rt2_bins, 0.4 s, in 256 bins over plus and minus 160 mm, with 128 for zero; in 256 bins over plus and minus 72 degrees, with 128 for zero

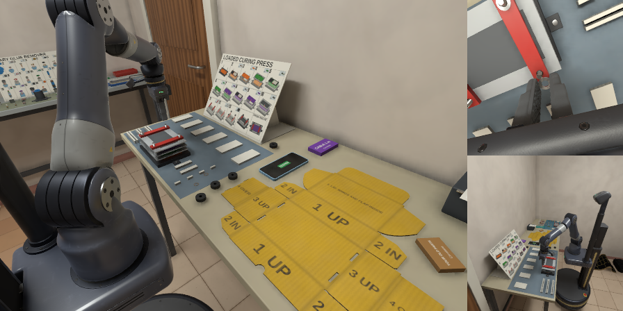R 385 411 109, 0 0 -100, 12 99 0, 14. Base. Camera 94 -477 445, 48 71 -51, 80 -59 -7

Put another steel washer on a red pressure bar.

0 127 126 128 128 128 128 233 128 128 128
